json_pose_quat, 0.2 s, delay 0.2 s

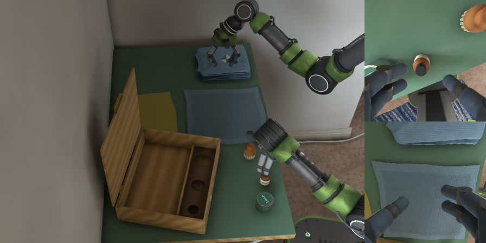R 593 -415 171, 0 0 -100, -94 -34 0, 41, tips 0 -30 146, 12 29 147, -12 29 147. L 389 -23 102, 3 0 -100, -28 -96 0, 46, tips 0 32 146, 12 -31 147, -12 -31 147. Base. Camera 469 928 1349, 14 -65 -75, -98 -19 -1
{"right": {"position": [0.593, -0.415, 0.171], "rotation": [0.002, -0.820, 0.572, -0.001], "gripper": 0.041, "thumb": [0.000, -0.030, 0.146], "index": [0.012, 0.029, 0.147], "middle": [-0.012, 0.029, 0.147]}, "left": {"position": [0.389, -0.023, 0.102], "rotation": [0.000, 0.990, -0.141, 0.014], "gripper": 0.046, "thumb": [0.000, 0.032, 0.146], "index": [0.012, -0.031, 0.147], "middle": [-0.012, -0.031, 0.147]}, "base": [0.000, 0.000, 0.000]}

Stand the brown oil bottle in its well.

{"right": {"position": [0.593, -0.415, 0.170]}, "left": {"position": [0.388, -0.016, 0.064], "rotation": [0.004, 0.992, -0.129, 0.014], "thumb": [0.000, 0.032, 0.145], "index": [0.012, -0.032, 0.146], "middle": [-0.012, -0.032, 0.146]}}
